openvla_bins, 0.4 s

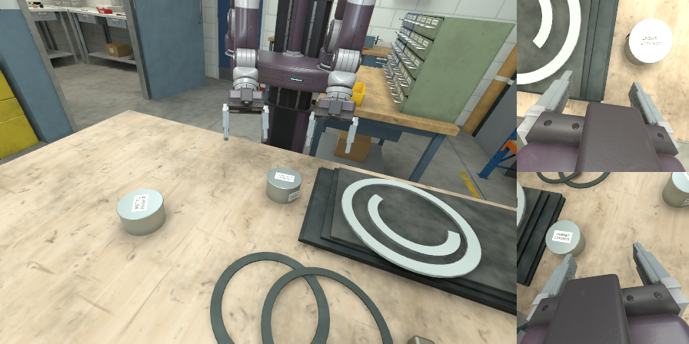R -34 -99 645, 1 99 -16, -99 -1 -12, 94. L 192 -72 653, -17 98 11, -93 -20 30, 94. Camera 434, 8 -80 -59

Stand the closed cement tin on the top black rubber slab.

79 108 137 126 149 144 255 86 144 126 89 117 152 255
